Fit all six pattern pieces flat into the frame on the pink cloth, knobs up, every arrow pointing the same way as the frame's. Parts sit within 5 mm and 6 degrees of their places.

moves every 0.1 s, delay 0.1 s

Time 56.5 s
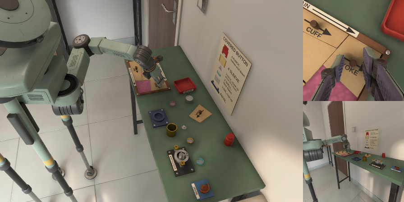C548 R507714482532590531570500429032e409677506

R519478481500510501500
R531482471500515501500
R538487464499518501500
R542490460499520500500
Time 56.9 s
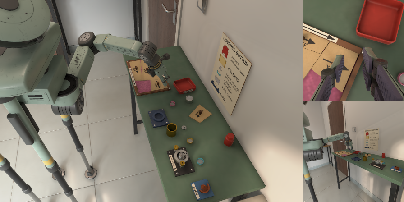C548 R516706472535590525558500419032e418672505

R541491461500519500500
R541491460500520500500
R542491459499520501500
R542492459499520500500
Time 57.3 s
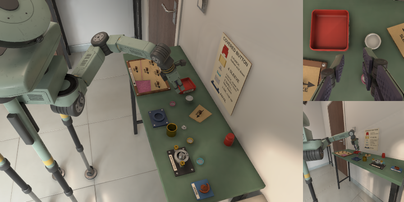C548 R532702456539591514533500406032e436670500

R541494460500520500500
R540498461500520500500
R539502463500518500500
R532509470500515500500
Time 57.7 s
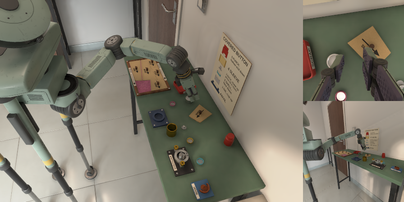C548 R549700439540591502506500400032e453669492

R523515478500511500500
R513515488499507499500
R505513495
R501507499
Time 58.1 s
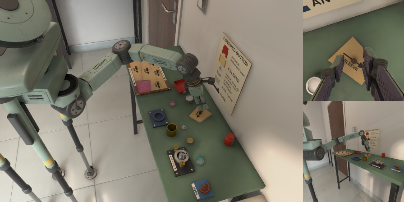C548 R557706430540592496492500400032e463672486

hold
hold
R500506500e500506501
R500513500e501510501
R500520500
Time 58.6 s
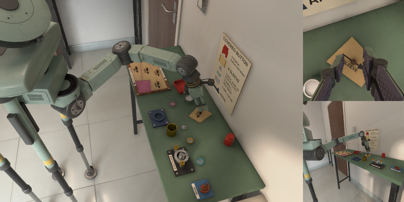C548 R557707430541591496492500400032e463674486

R500522501
R500518500
R500511500
R500505500
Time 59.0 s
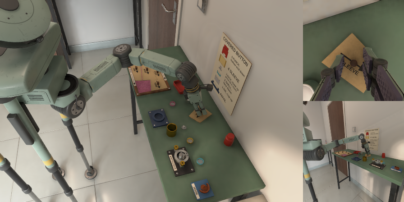C548 R557716430541591496492499400032e462678487

hold
hold
R500500500501500500468
hold
hold
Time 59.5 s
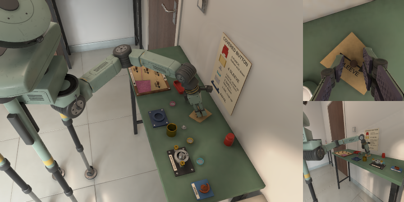C548 R557717430541591497492500400032e462679487

hold
hold
hold
hold
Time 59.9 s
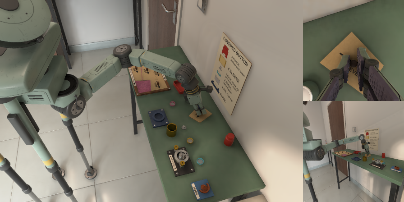C548 R557717430541591497492500400012e463679487

hold
hold
hold
R499494500
R498485501
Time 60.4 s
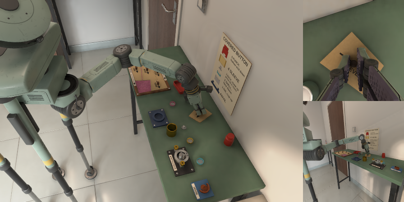C548 R557717430541591497492500400011e463679487

R495471504500498500500
R490462507500496501500
R479458514500492500500
R469464521500488500500
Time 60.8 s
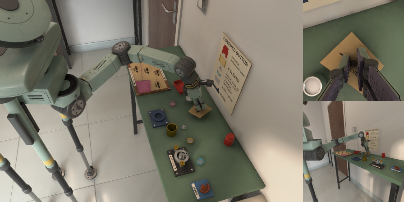C548 R555707432541591498494500400011e461673487

R460476527500485500500
R455486530500483501500
R453497531500482501500
R453503531500481501500e460501518
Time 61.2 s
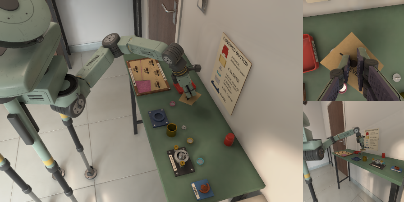C548 R541696442541591506514500401011e449666494

R453507531500482501500
R453508531500482501500
R451509532500482501500
R453509531500482501500
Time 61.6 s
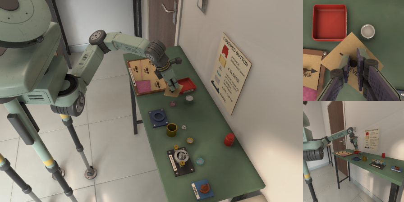C548 R521697455538591516539500408011e431667501

R452511532500481501500
R454512531500482501500e450497503
R455514529500483500500e446492499
R457516528500484500500e449497497
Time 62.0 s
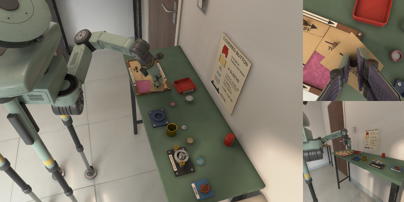C548 R503701468533591525561500420011e412668504

R466518522500487501500
R476519516500490501500
R486516509
R493512504500498500500
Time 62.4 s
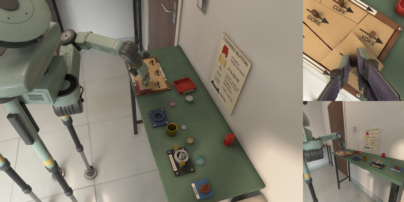C548 R488708478527591531575500434011e394669504

hold
R500502500
hold
hold
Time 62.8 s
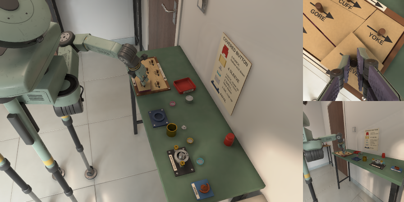C548 R486712479526591531576500435011e392671504

R501501500
R501504500
R500505500
R500505500
R500505500
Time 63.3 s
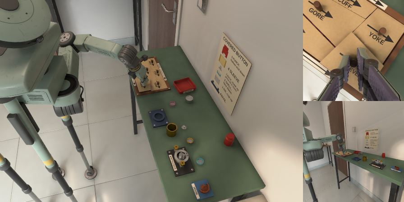C548 R487713479526591531576500435011e392671504

R500506500
R500505500
R500503500
R500502500
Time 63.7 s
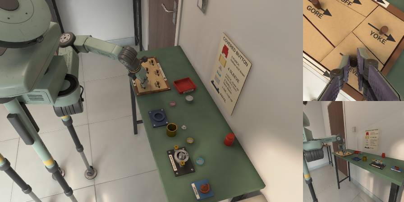C548 R487715479526591531576500435011e392672504

hold
R500501500
hold
hold
R500500500500499500521
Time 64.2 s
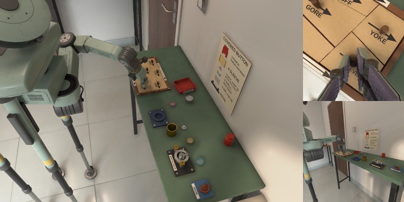C548 R487716479526591531576500435011e392673504

hold
hold
hold
hold
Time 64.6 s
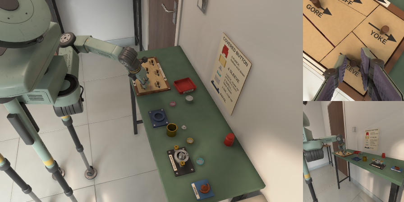C548 R487716479526591532576500436028e392672504

hold
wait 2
R500494500500500500540
R500486499500500500540
R499473499500500500540
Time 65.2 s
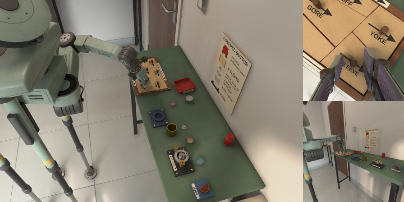C548 R487714479526591532577500436037e392672504

R497462498500500500540
R493456495500500500537
R489455491e493471491
R487462490e488467487
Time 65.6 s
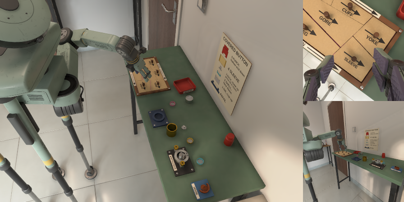C548 R485699478527591532576500435070e392665503

R488471490e488473488
R491483492
R495490495
R497495498
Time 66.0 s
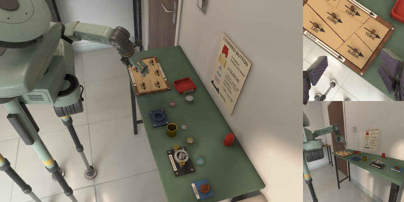C548 R480688474527591532576500435085e388655498

hold
hold
hold
hold
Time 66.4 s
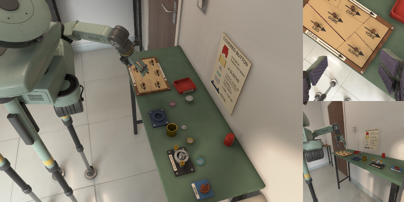C548 R480687474526591532576500435085e388655498

hold
hold
hold
hold
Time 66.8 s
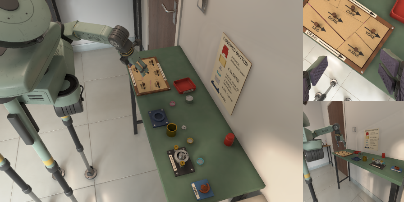C548 R480687474526591532576500436085e388655498

hold
hold
hold
hold
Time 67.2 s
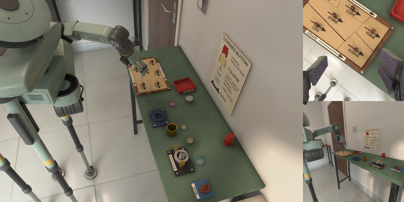C548 R480687474526591532576500436085e388655498

done
